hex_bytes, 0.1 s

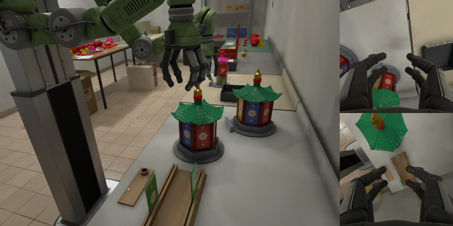R 26 175 551, 0 100 0, 73 0 -69, 42, tips 18 -29 146, 18 29 146, -18 29 146, -18 -29 147. L 170 292 1004, 6 100 -4, 56 0 83, 44, tips 18 30 147, 18 -30 146, -18 -30 147, -18 30 147. Base. Camera 473, -3 43 90, 100 6 0

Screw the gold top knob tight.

done
